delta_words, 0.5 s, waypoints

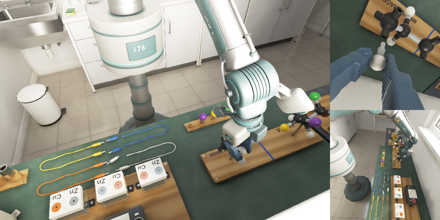R 209 480 285, 22 97 1, 81 -19 55, 23. Base. Camera 683, -3 73 68, 100 4 0

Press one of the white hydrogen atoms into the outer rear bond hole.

R left 1 down 8 near 7 tipaway 1 cw 5 tipright 1 close 23 B500500500
